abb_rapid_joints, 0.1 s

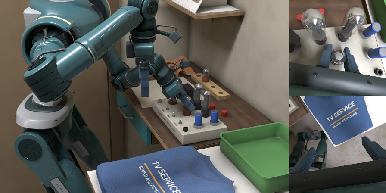R joints 103 76 -73 121 -70 113 -140, 331 -330 1119, 0 1 -100, 16 -99 -1, 110. L joints 21 6 -47 115 -12 -101 49, 457 51 881, 64 8 -77, 11 -99 -1, 28. Torso joints 400. Base. Camera 457 -1409 1567, -10 91 -41, 99 11 -1
T_ROB_R: MoveAbsJ [103.4,76.4,-73.1,121.0,-70.4,113.0,-140.1], vmax, fine, tool0;
T_ROB_R: g_MoveTo 110.0;
T_ROB_L: MoveAbsJ [21.4,6.5,-46.8,115.1,-12.4,-100.7,49.2], vmax, fine, tool0;
T_ROB_L: g_MoveTo 27.7;
Set_torso [399.7];
Set_base [0.0,0.0,0.0];

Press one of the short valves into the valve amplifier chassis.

T_ROB_R: MoveAbsJ [103.4,76.6,-73.1,121.2,-70.4,113.0,-140.1], vmax, fine, tool0;
T_ROB_L: MoveAbsJ [21.5,6.3,-46.8,115.3,-12.3,-101.2,49.0], vmax, fine, tool0;
T_ROB_L: g_MoveTo 0.5;
Set_base [-0.2,0.0,0.0];
